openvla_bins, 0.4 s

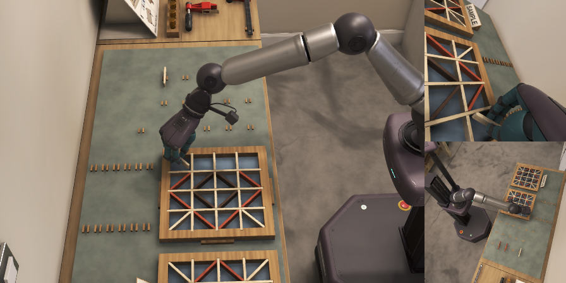R -86 41 1525, -8 61 79, -69 53 -49, 1, tips 14 38 124, 23 54 125, 7 55 125, -10 42 56, -22 42 51. Base. Camera 1254, -2 -64 -77

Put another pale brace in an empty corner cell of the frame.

128 129 131 123 132 134 0 128 128 128 128 128 128 128 128 128 128 128 128 128 128 128 128 128 128
